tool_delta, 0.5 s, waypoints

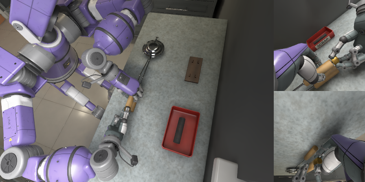R -131 569 199, 33 0 94, -39 91 14, 13, tips 13 30 124, 24 57 126, 6 59 125, -10 42 57. L -110 562 253, -1 100 -1, -91 0 41, 18, tips 15 -28 124, 21 -62 126, 4 -61 125, -12 -60 122. Base. Camera 633, -14 89 44, 99 16 0

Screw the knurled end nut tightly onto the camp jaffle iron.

R501499500500499583488t505518495i497490496m500495498r500500500 L500500500500500500485t501486496i500508497m500504499r500502499 B500500500
